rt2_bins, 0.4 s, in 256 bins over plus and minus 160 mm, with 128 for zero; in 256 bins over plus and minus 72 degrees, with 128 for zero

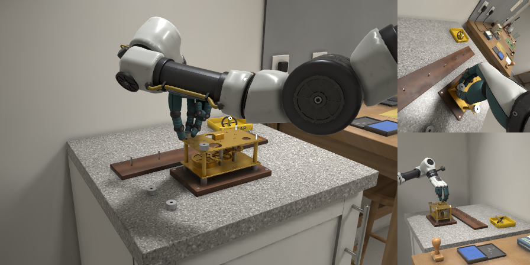R 575 -327 977, 0 1 -100, -13 -99 -1, 16, tips 15 31 125, 24 63 126, 7 61 126, -10 43 56, -22 42 51. Base. Camera 200 306 1227, 45 -83 -32, -88 -48 0

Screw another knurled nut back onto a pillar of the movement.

0 127 128 128 128 128 210 198 128 127 128 128 128 128 128 129 128 128 128 128 128 128 128 128 128 128
